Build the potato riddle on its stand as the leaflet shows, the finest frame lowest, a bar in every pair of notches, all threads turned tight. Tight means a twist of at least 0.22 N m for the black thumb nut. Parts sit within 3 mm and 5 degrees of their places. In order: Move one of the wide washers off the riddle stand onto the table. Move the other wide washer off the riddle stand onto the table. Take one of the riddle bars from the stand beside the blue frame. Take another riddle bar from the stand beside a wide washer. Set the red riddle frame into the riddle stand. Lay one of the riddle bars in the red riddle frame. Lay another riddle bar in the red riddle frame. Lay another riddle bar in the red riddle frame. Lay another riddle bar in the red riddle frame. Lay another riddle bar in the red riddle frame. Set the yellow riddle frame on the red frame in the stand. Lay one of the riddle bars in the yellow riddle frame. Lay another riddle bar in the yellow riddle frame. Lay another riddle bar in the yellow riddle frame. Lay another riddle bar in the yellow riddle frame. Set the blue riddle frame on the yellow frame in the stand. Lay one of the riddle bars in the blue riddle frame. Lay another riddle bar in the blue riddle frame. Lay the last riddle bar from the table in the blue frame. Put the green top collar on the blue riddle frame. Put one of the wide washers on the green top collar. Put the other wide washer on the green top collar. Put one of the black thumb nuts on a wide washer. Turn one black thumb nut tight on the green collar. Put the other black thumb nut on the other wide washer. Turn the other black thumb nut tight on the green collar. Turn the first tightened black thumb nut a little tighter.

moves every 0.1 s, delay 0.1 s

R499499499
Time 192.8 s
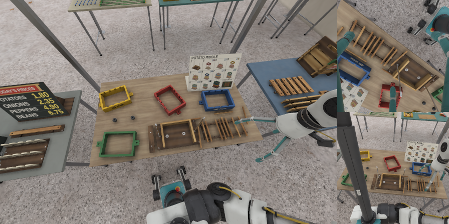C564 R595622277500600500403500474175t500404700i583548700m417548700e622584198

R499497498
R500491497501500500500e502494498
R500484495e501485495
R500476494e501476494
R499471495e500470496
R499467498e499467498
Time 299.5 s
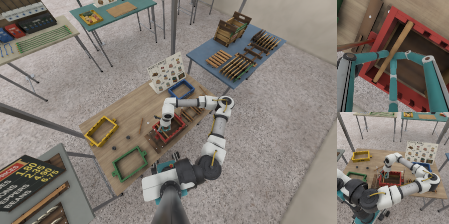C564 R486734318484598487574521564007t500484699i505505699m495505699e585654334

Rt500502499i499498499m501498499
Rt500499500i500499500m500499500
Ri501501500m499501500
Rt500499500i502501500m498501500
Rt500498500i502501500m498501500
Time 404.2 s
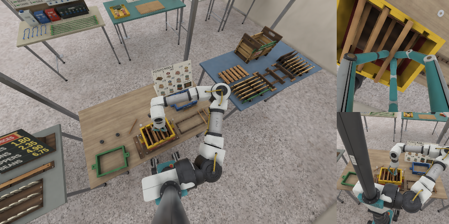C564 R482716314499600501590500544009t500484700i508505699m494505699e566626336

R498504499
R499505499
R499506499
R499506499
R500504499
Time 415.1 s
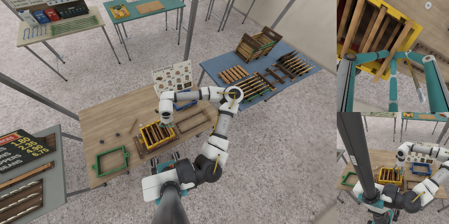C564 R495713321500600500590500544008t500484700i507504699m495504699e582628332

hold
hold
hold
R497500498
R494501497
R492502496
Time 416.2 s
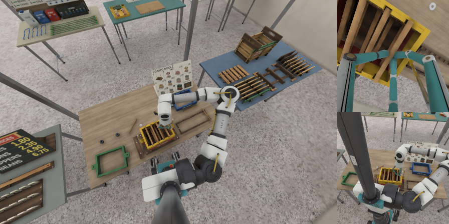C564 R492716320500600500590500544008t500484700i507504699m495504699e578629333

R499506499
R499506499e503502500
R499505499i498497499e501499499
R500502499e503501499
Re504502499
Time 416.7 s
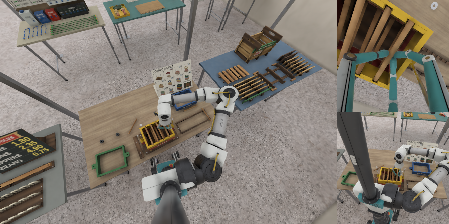C564 R492719320500600500590500544008t500484700i507505699m495504699e578629334

hold
hold
Rt500504499m501497499
R499499499t500501500i499499500m500499500
Rt500499500i501500500m499500500
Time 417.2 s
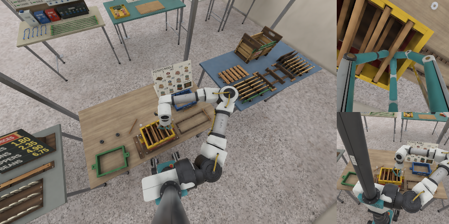C564 R493719320500600500590500544008t500483700i507505699m495504699e578629334

Rt500499500i501501500m499501500
Rt500498500i502501500m498501500
Rt500498500i503501500m497501500
Rt500495500i507503500m493503500
Ri509505500m490505500
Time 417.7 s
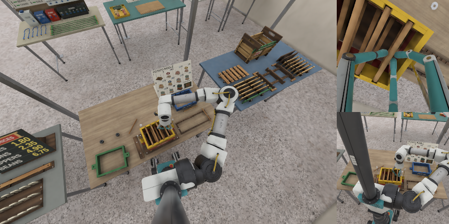C564 R492719320500600500590500544015t500480700i510506700m492506700e578629334

Rt500499499i507504500
Rt500502499m495502500
hold
hold
R499488499t500497500i503502500m497502500
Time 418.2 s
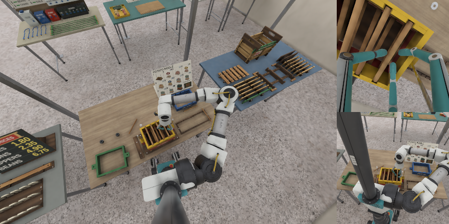C564 R492719320500600500590500544028t500479699i518510700m483510700e578629334

R497478503500501500500t500492500i508504500m492504500
R491476519500503500500t500487500i512507500m488507500
R484485537500504499500t500484500i514508500m485508500
R478493552500505499500t500483500i515509500m485509500e485501506
R476497558500506500500t500483500i515509500m485509500e481503507
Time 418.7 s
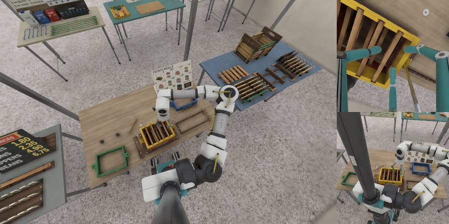C564 R488713331501600499591500541068t500459699i535520700m465520700e575628334

R478498561501508500500t500484500i515509500m485509500e482504507
R483499562501508500500t500484500i515509500m485509500e482507507
R493499564501509500500t500484500i515509499m485509499e489507505
R503499563501509500500t500485500i513507499m487507499e495506503
R516498560501510501500t500491500
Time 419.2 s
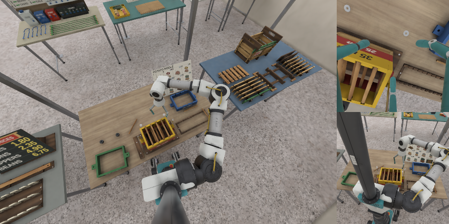C564 R483712359501600499596500529123t500432699i558534699m441534699e568630337

R526499557501510501500i504502500m496502500
R536499553502510500500
R543501549502510500500
R546504544501510500500
R548508543501510500500
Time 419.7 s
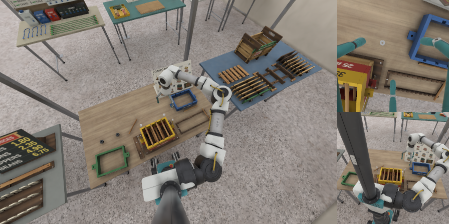C564 R498713382500600499599500514131t500428699i563536699m437536699e574633336

R548513541501510499500
R547517540501510499500
R546523538501509499500e509515499
R545527536501509500500e507516500
R544531534501508500500
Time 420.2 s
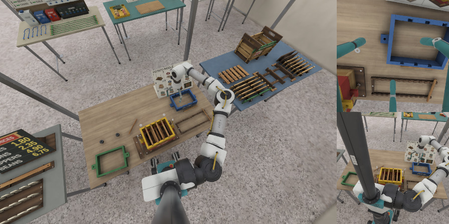C564 R519722400500600499600500499131t500428699i563536699m437536699e579639335

R543532532501507500500
R538532528501506500500
R531531523501505500500
R520529514
R509525506
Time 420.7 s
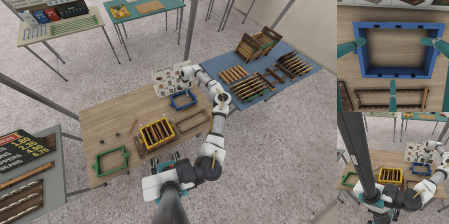C564 R535736412499600499599501490131t500428699i563536699m437536699e579648336

R502516501
hold
hold
hold
hold
hold
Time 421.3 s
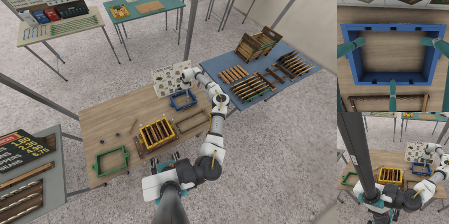C564 R535741413500600500599500490131t500428699i563536699m437536699e579650336

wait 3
R501506497500501499500
R502515496
R502524496
R500526498
R499523499
R499519498
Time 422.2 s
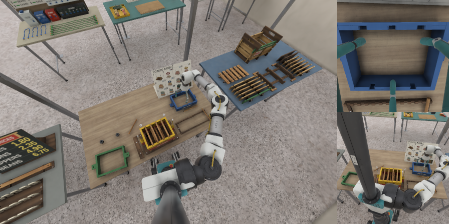C564 R536749413500600500599500489131t500428699i563536699m437536699e578655336

R499510498
R499504498
hold
hold
hold
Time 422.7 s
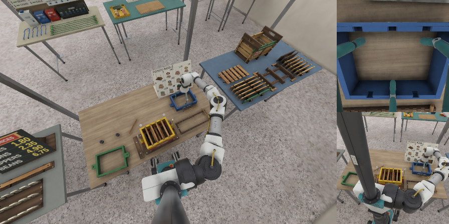C564 R536753412500600500599500489132t500428699i563536699m437536699e577657336

R500499499t500498500i502501500m498501500
Rt500492500i507504500m493504500
R500500499t500487500i511506500m489506500
R499500499t500484500i514508500m486508500
R499499498t500484500i514508500m486508500
R499498498t500484497i514508497m483510496
R500497498m484509495
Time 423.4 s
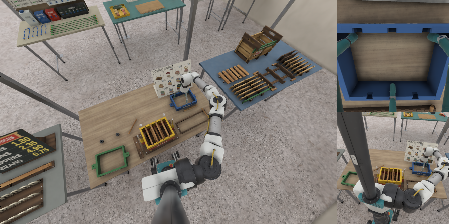C564 R536754413500600500599500489172t500406700i581547700m423545701e577657336

Rt500492496i509504496m482510492
Rt500492496i509503496m480512491
Rt500491496i510502496m478514490
R499496498t500490496i511501496m476515489
Rt500489496i512501496m474517487
Rt500488495i513500495m472518485
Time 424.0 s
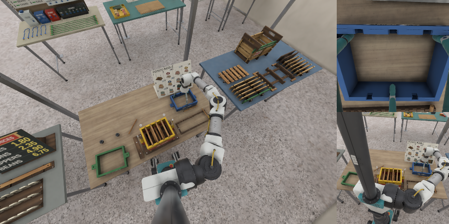C564 R536754412501600500599499489175t500403698i583552698m422544701e577657336

Rt500488495i514500494m470520483
Rt500488495i515500494m468521482
Rt500488495i516500494m466523480
Rt500487495i517500494m463524479
Rt500486494i518500494m461525477
Ri519500494m459526476
R500496499t500486494i520499493m457528474
R500485498t500485493i521499492m455529472
R497473497t500484493i521499492
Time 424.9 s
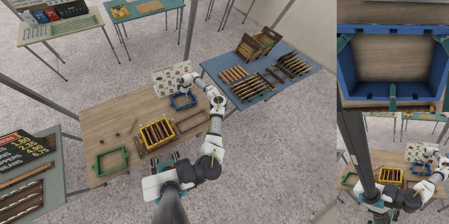C564 R536753412500600500599500489175t500401697i584552698m424544701e578656336

R488461491i522499491
R476457484t500483493i523498491
R464457476t500483492i524498490e498476500
R457459471t500482492e494475501
R453460468499499500500i525499490
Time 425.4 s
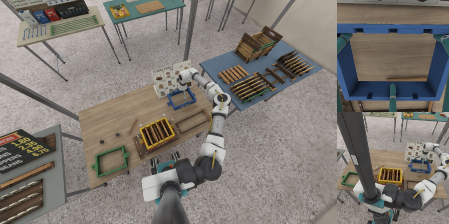C564 R525736406500600501599500489175t500400697i585551698m424544701e579646335

R451461468t500482492i526499490
R451461467i526499489
R451462466t500482491i526500488
R453461465500499500500t500482491i526500488
R453461465t500481491i527500488
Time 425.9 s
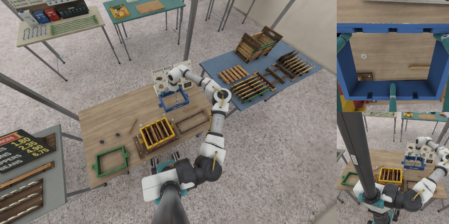C564 R504720392500600500600500490175t500399697i586550697m425543701e574637336

R454461465
R453461465499499500500
R455461464i527501487e475479501
R455461463i528501487e475476499
R458461461500499500500i528502487e477477498
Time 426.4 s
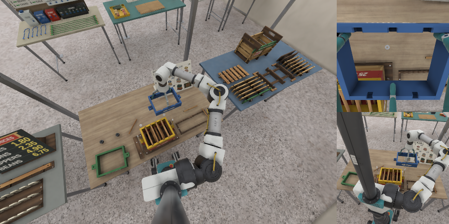C564 R485704376500600500600500491175t500398696i587550696m426543702e564627336

R461460458
R466460454
R472460451
R479461447499499500500
R486461444i527501487
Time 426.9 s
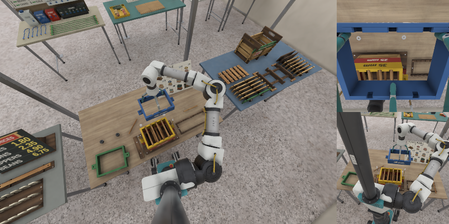C564 R471687357500600501600500492175t500397696i588551696m427543702e557617335

R494463442e503477489
R500465441500499500500
R505466440i527501488m451529471
R508467440
R509470444
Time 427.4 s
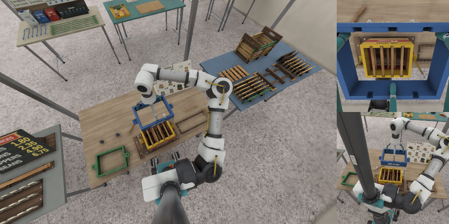C564 R471672331500600501600500494175t500397696i590552696m427543702e559606329

R509474451e509483489
R507478460i525500488e506485490
R505483469
R502489481
Rt500484492i525500489m451529471
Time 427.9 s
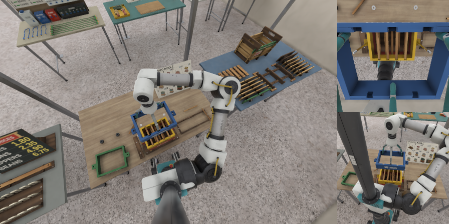C564 R474664316500600501600500494175t500397696i590552696m427543702e561600326

hold
hold
R499498498i524499489
hold
Rt500485493
hold
Ri523499489m451529471
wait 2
R500509499499500500500
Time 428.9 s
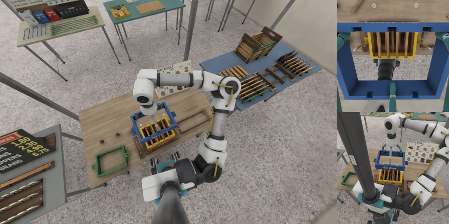C564 R474663315500600500600500494175t500397696i589552696m427542702e561600325

R500521499498500499500t500486493i523498489
R501530499t500486494
R500531499498500499500i523498490
R500526498t500487494
R500522498
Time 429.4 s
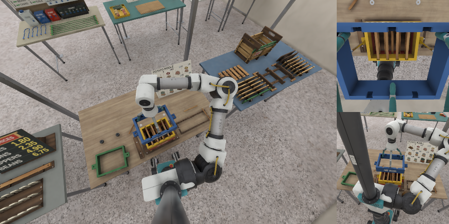C564 R474675315501600498600499494175t500396696i589552695m427542702e561606329

R500517498e502505502
R499514498t500487494i522498491e501505502
R499510499
R499509498
R500506499t500488494
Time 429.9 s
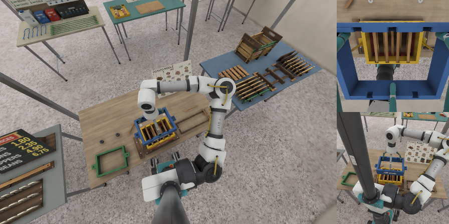C564 R474682315501600498600499494175t500397696i589552696m427542702e561608330

Ri522497491
hold
Ri521497492
Rt500488495
R499501498
R498514498
R498528498500500499500i521496492
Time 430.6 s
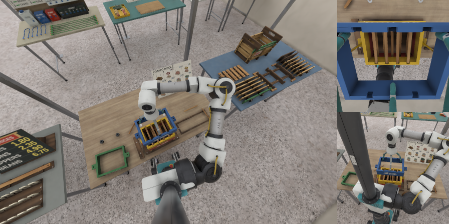C564 R474683315501600498600499494175t500397696i590552696m427542702e561609330

R499526499t500489495i520496492
hold
hold
hold
hold
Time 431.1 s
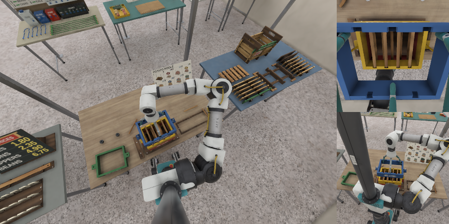C564 R474691315502600498600498494175t500397696i589552696m427542702e560612332

Rt500490495
Ri519495492
hold
R499499498t500490496
R499508499
R499519499
R499535499e498515507
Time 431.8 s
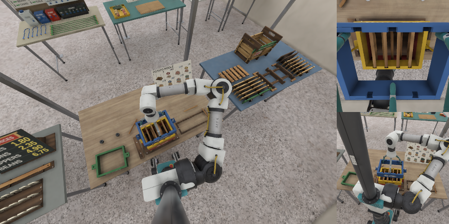C564 R474693315502600498600498494175t500397696i589552696m427542702e560613333

R499545499t500491496e497517508
R499540498i519494493e497518508
R499527498e499514506
R499514498i518494493
R500507498
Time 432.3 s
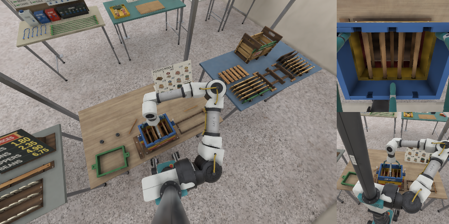C564 R474709315502600498600498493175t500397696i589552696m427542702e557620336

hold
R499500499t500492496i518494494
hold
Ri518493494
hold
Rt500496499i509494498m475514488
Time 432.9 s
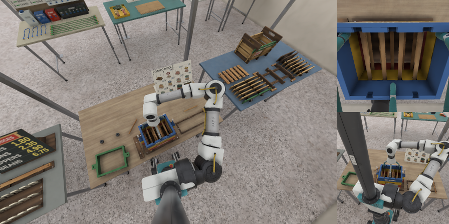C564 R474711315501600498600498494175t500397696i590552696m427543702e557620336

Rt500506503i496494503m495502496
Rt500512504i490493504m504497498
Rt500514503i489493503m507495499
Rt500510501i491497501m511494500
Rt500510500i491496500m511494500
Rt500512500i489494500m511494500
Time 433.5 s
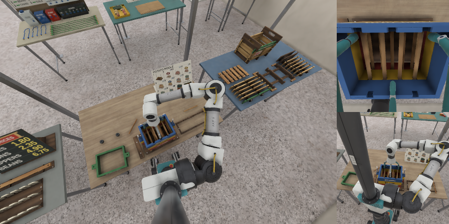C564 R474711315502600498600498494150t500415700i575543699m438536699e557620336

Rt500512500i489494500m511494500
Rt500512500i489494500m511494500
Rt500512500i489494500m511494500
Rt500512500i489494500m511494500
Rt500512500i489494500m511494500
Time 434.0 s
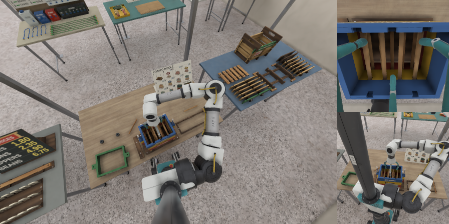C564 R474711315502600498600498494108t500436700i557533699m455526699e557620336

Rt500512500i489494500m510494500
Rt500512500i489494500m510494500
Rt500512500i489494500m510494500
Rt500512500i489494500m510494500
Rt500512500i490494500m510494500
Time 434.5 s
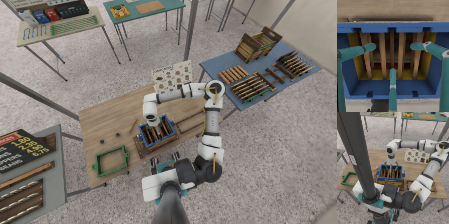C564 R474711315502600498600498494069t500456700i539523699m471517699e557620336

Rt500512500i490494500m510494500
Rt500512500i490494500m504498500
Rt500512500i490494500m504498500
Rt500512500i490494500m502498500
Rt500505500i491495500
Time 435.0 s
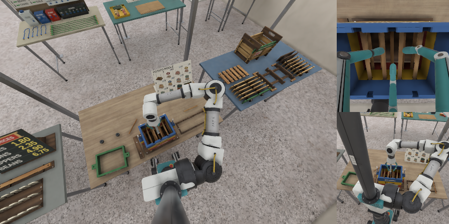C564 R474711315502600498600498494036t500476700i523514699m481511699e557620336

Rt500504500i496498500m501499500
Rt500505499i496497499m505497499
Rt500518494i481489493m521488492
Rt500499500i499499500m499501500
hold
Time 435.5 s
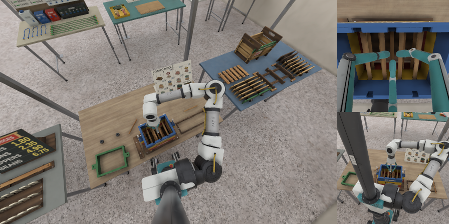C564 R474711315502600498600498494004t500489696i508505696m494503695e557620336

Rt500490503i510506504
hold
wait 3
R500498499
R500488498
R501477499
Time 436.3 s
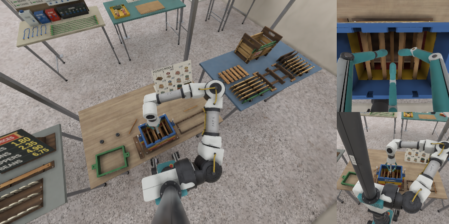C564 R474711315502600498600498494028t500480699i518510699m482510699e558620336

R509469502501502500500
R522468508501505500500
R539476514501508500500
R552487519500510500500e561504484
R558495523500512500500e566510481
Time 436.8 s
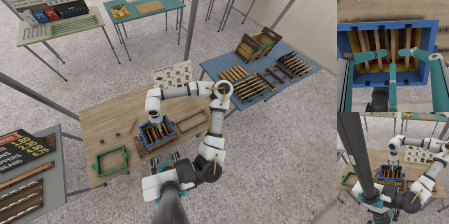C564 R484699319501600499599499487028t500480699i518510699m482510699e573617332

R559498527500514499500e564514479
R557498531501515499500e559516477
R554499535501515499500e553514475
R551499538501516499500
R549499543501517499500
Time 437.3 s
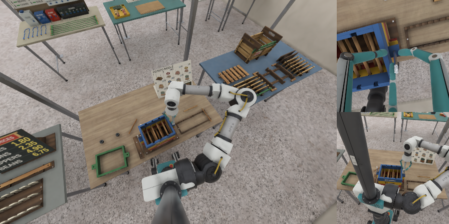C564 R508698332500600499594499466030t500480699i518510700m479511700e598623321

R546501545501518499500m502499500
R545505546501518499500
R542512546501518499500
R541520545501518499500e518515489
R538529542501518500500e513514492
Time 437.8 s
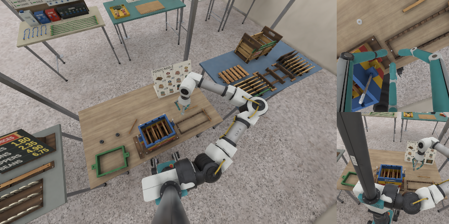C564 R529701352500600499581499442028t500480699i518510700m482510699e609630314

R535535539501518500500e510516495
R532542535501518500500e507518498
R529546533501517499500
R526550530502516499500
R524551528502515500500
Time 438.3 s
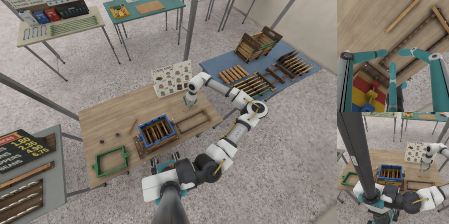C564 R544719369500600498563499422028t500480699i518510700m482510699e611637314

R523553527502514500500
R523553526501512500500
R520550524501510500500
R518545520501508500500
R512537513501506500500e494514507
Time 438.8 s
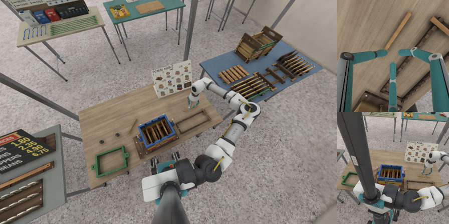C564 R554742381500600499547499412028t500480699i518510700m482510699e609646317

R506529506e495510505
R501518501e497507503
Re498504502
R499501498501500500500
hold
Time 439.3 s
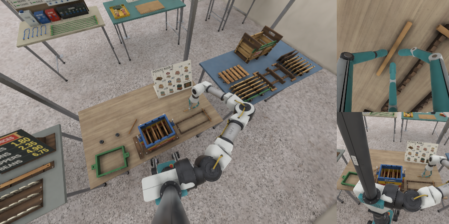C564 R556753384500600499543499410028t500480699i518510700m482510699e608648318

hold
R501506498
R502512498501501500500
R502517497
R500515498
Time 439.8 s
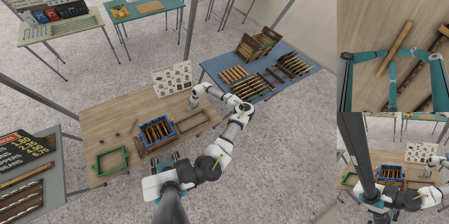C564 R556756384500600500543500410028t500480699i518510700m482510699e608650318

R499509498500500500500
hold
hold
Rt500502500i498499500m502499500
Rt500504500i496498500m504498500
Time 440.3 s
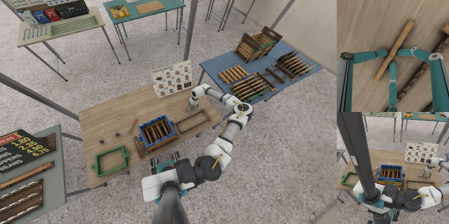C564 R556759384500600500543500410027t500480699i518510699m483510699e607651319

Rt500504500
Rt500504500i496498500m504498500
Rt500504500i496498500m504498500
Rt500505500i496498500
R500500499t500499500i496498500m504498500
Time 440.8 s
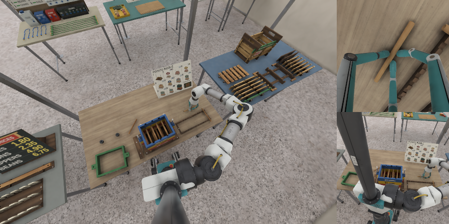C564 R556759384500600500543500410016t500485700i513508699m488508699e607651319

Rt500499500i496497500m504497500
Ri496497500m504497500
Ri496497500m504497500
Ri496497500m504497500
Ri495497500m505496500
Ri495496500m505496500
